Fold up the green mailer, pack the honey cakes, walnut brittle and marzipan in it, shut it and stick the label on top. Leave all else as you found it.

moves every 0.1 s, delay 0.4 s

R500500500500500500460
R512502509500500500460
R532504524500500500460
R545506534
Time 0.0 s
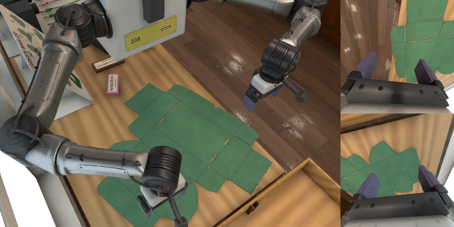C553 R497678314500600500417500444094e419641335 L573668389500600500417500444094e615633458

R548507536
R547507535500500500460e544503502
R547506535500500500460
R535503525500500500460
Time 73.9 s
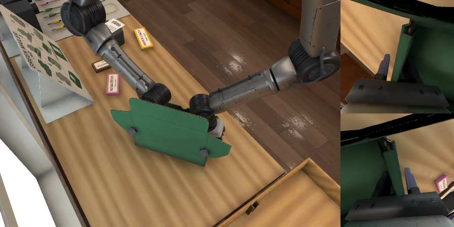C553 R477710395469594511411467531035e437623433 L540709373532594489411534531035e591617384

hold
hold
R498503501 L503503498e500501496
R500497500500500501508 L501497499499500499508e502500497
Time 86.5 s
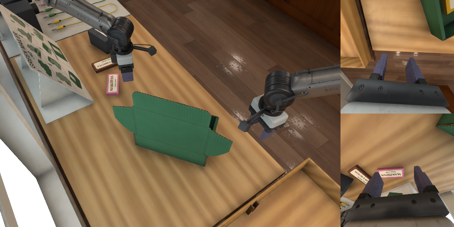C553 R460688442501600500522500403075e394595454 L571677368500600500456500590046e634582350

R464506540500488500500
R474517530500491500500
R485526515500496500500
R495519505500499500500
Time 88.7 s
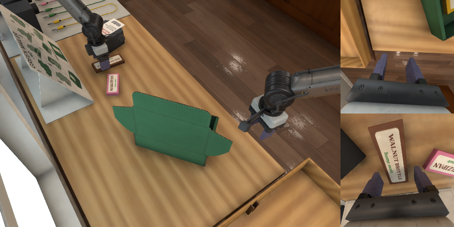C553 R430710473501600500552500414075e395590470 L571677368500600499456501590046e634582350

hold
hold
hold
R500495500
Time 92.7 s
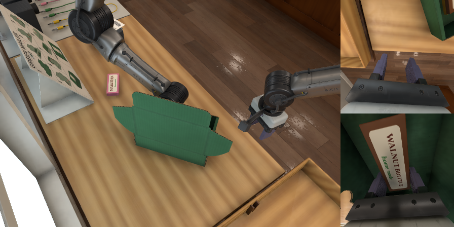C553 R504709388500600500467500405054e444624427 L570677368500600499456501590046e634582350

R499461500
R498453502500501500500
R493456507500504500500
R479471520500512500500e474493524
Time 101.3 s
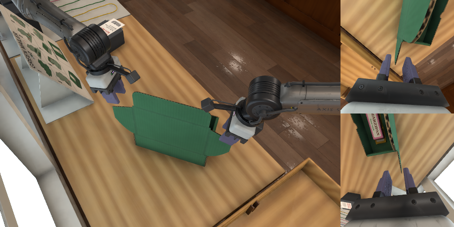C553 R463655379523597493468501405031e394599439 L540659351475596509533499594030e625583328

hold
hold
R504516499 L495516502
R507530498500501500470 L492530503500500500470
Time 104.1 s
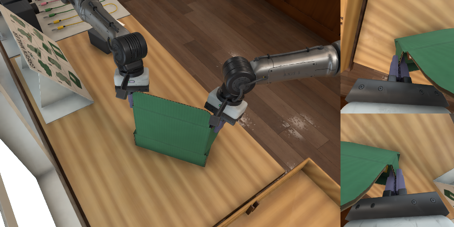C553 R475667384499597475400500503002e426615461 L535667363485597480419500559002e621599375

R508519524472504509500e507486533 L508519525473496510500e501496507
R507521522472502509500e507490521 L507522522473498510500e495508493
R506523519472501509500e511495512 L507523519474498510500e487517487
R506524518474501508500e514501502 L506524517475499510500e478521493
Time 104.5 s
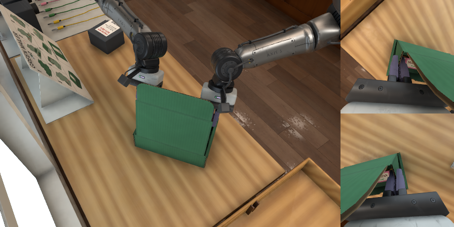C553 R481670388482589457409502541002e441616471 L533670370487589455403499525002e614599400

R505525514475501507500e514508490 L505525513475499510500e469522500
R504525511475501507500 L504526511476499510500e461526499
R501516506485500505500 L502516506485500505500e473517497
R498496499506498501500 L501496498504502496500
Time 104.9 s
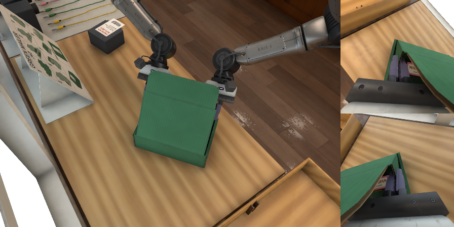C553 R484679397470560426409507542002e446612482 L536679379477560423403493524002e611601399

R495482494521496498500 L501483493517504489500
R494480493524493500500 L501480490519507486500
R494484494518492501520 L501484491514508488520
R497491496
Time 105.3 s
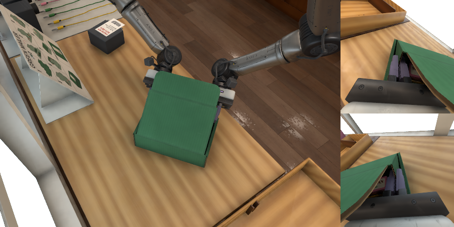C553 R485686401466535413409509539002e452616476 L537686383472535411404491526002e598610399

L500497499
R500499500499501500500
hold
hold
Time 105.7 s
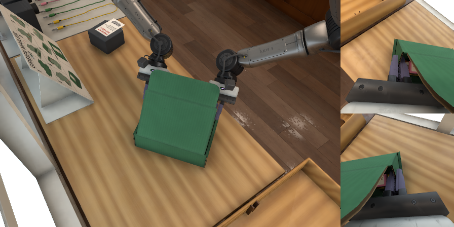C553 R483679398475561425405499531002e445611484 L537679379474561425406501534002e612602396

R501495506500499500500 L502495504500501499500
R504485517501498501500 L506485515501502498500
R505482520502498502500 L508482520501503498500
R504490512 L506490512
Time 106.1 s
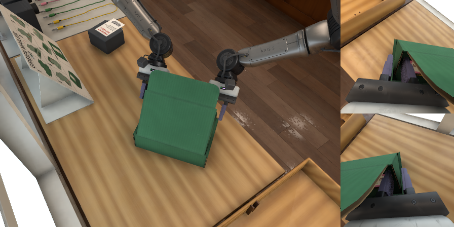C553 R483679398474560425405499532023e445611484 L537679379474560425406501534022e612601396

R501497501500499500500 L501498501
hold
hold
hold
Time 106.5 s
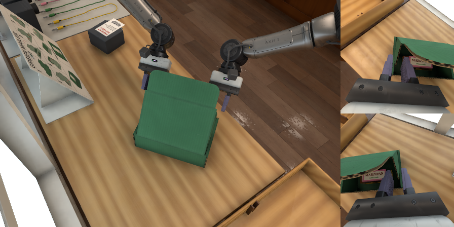C553 R485673404475562425404497529023e444607488 L540673385473562426407503537022e615598398

R482500508507499499478 L523499495503513490500
R464499516514498497500e464484508 L545497490506526481540
R459498517518497495500e454480504 L548494488506531477540
R461499512519497493500e453482497 L535493490506531478540e531475453
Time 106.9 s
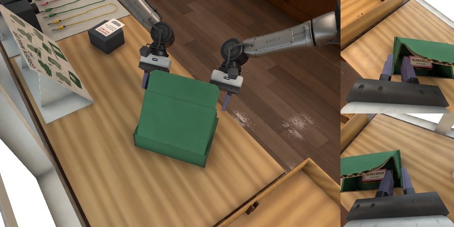C553 R485673404476562425404497529023e443607489 L540673385473561426407503537022e616598398

R471501503522494491500 L517492494505528479540e519484461
R484502493524491488500 L505491496504525481540e509492471
R490502486525489487500 L499490497504524482540e503497475
R493503482524487486500 L497489498504525481533
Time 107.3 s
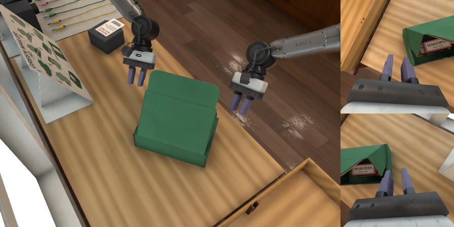C553 R471673410482577439403497525019e431601491 L556671381467575442430522568023e629588384

R495505478523484486500 L496488497503526480500
R494511471514476489500 L494487498504528479500
R492519463503468493500 L490487499505529479500
R492524459495464495500 L473489505505525482500
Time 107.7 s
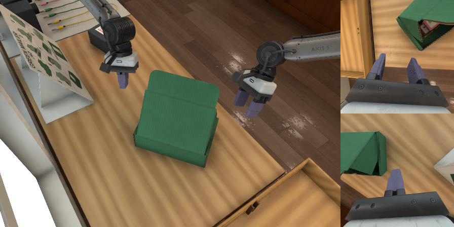C553 R463673407504595469401508512000e413599481 L558667379472587460469531590058e634584370

R494524460491463495500 L455492511506518486500e464544512
R498521464491463495500 L443496516505509492500e455548522
R504518464493462495500 L440498516504503497500
R512515466495462495500 L440500517
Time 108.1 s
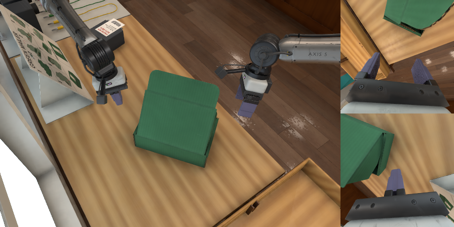C553 R460680394524596489406521475000e403602460 L555662379487596475518528595078e632587361

R518513469497463495500 L440500516501500499500
R532513472498470496500 L439500516
R545514473499478497500 L443500514
R555515479500488498500 L466500508
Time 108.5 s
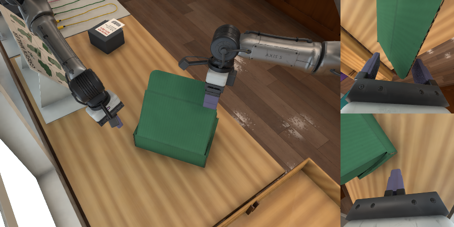C553 R461689378537593496436522426000e400604438 L530660386494598483532518593078e614605370

R554513485 L489500502
R538510496 L501500500
R516506505
R501503507
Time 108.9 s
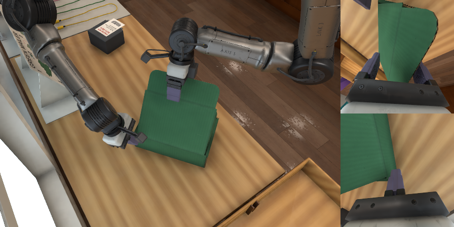C553 R476695365541591509472522407000e409608415 L506660392495598483532518593078e590618382

hold
R501500500
hold
L500501499
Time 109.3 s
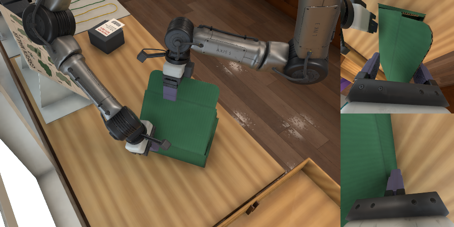C553 R489699364541591510473522406000e421613409 L505660392495598483532518593078e587619383

R501500502 L499508495
R501500504 L498515493500499501500
L501523503499499501500
L505528515497500501500
L505528515493500502500
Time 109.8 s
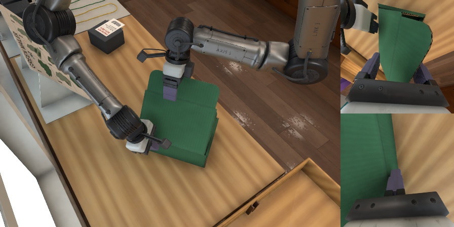C553 R490699364541591510473522406000e422614409 L505660392495598483532518593078e587619383

R501500501 L502526505489500504500e499501501
L499524495483500506500e496503498
L496522486477500507500
L493513477471500509500
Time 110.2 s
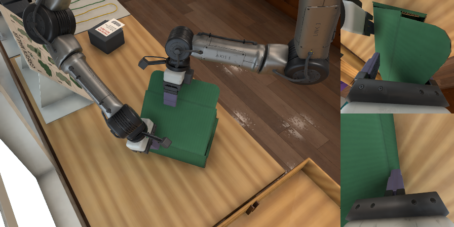C553 R490699365541591509473522406000e421614410 L505669394494598481531520593078e588619383

L490504467467500511500
L490496465466499511500
L490490469467499511500
L491488474468500510500e482506491
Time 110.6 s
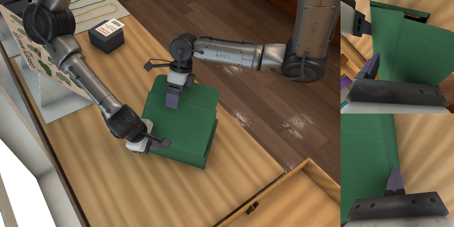C553 R489698364541591508472521406000e421614410 L506678396486590460529543586078e586619385

L494489481473500508500e482505492
L501498501495499502500
L507506521518499494500
L510503529529500490500
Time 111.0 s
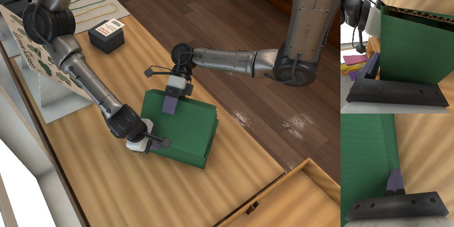C553 R490698365541591509473522406000e421614410 L502677383474558423518581555078e581621383

R501500501500500500500 L509494527532500490500
L508487523533500489500e518494505
L506481521533500489500e514495503
L506464519531500490500e511495507
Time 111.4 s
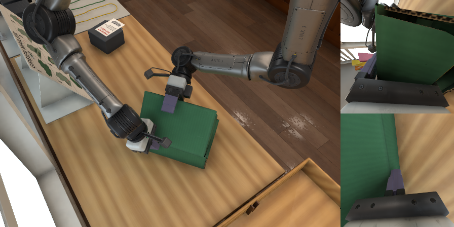C553 R490698365541591509473522406000e421614410 L502676383473551419516586549078e580621383

L505452515530500490500e506495510
L498467494527500491500
L491489474522500493500
L492500477513500496500
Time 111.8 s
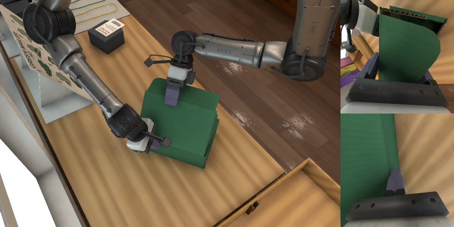C553 R490698365541591509473522406000e421614410 L505671393484587453528549583078e588618386

L497501492
hold
L500500500
L500502500500500499500
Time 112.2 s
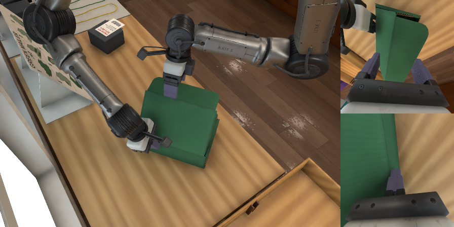C553 R490698365541591509473522406000e421614410 L505658392496600491532509594078e587619385

R500500500500501500500 L502514502502501498500
R500500500500502500500 L504527504504502498500
R500500500 L506537509
L506542512
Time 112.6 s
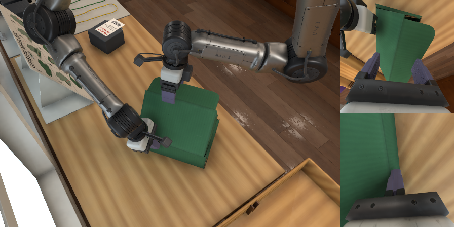C553 R490698365541591509473522406000e421614410 L504658390498600496532505595078e586619384

L504542510495500502500
L502538504490500504500
L500525497
L498513491
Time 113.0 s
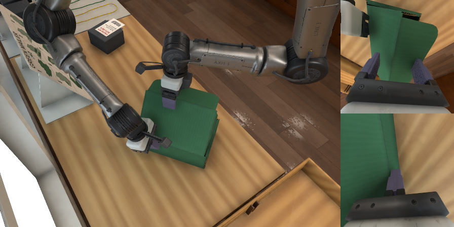C553 R490698365541591508471522407000e421614410 L505668392500600499534501594078e587619384

L496508487501500499500
L496507489502500499500
L498508493498500501500
L499509497493500503500
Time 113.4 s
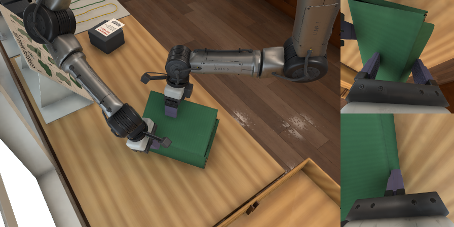C553 R490698365541591508471522407000e421614410 L506683395497600491534509594078e586619384

L501510501489500503500
L501509503490500503500
L502507505499500501500
R499500499 L503506507508500497500
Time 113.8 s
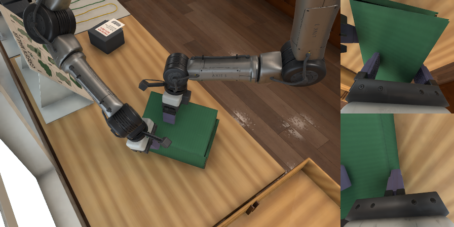C553 R490698365541591508471522407000e421614410 L505686391497600492534509594078e585620382

R496497494 L503507508512500495500
R490492491 L503509508513499495500
R474484498e475488502 L503509506512500496500
R457477509 L502509505511500496500
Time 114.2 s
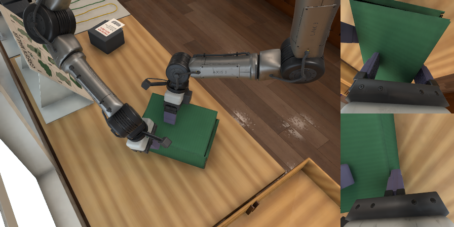C553 R490698365541591508471522407000e421614410 L506690392493598482533520592080e585620384

R449474516498501502500 L501508504508500497500
R452474521495501504524 L500506502
R464477528489502509500e464478537 L500504502502500499500
R476479533482503514500
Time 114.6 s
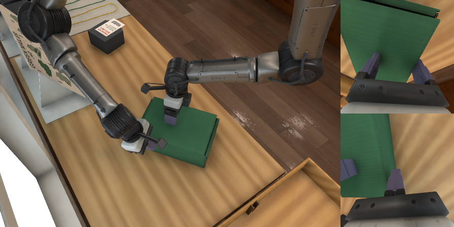C553 R485695363541591508471522407000e416611410 L507693394499600497534503594078e583620383

R488482535478504516500
R495485533477504517500
R498485531477504518500
R498485531477505518500
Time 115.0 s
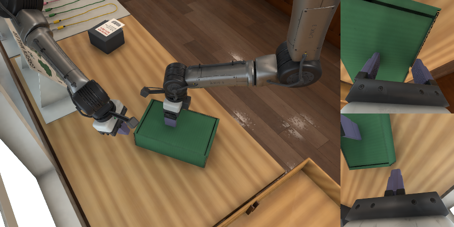C553 R465684372534594499468511406000e398602423 L507695395501600503534496594078e582621382

R498484533476505518500
R499483534475504519500e519500548
R499482535474505520500e520499542
R500484531478504517500
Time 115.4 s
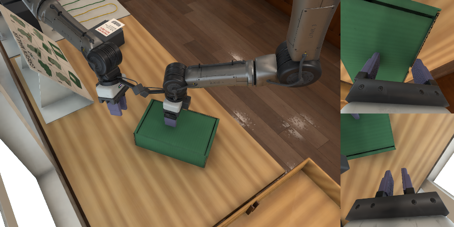C553 R462677386509594467465472411024e398601448 L507695395501600503533497594078e582621382

R501491519487502510500
hold
hold
hold
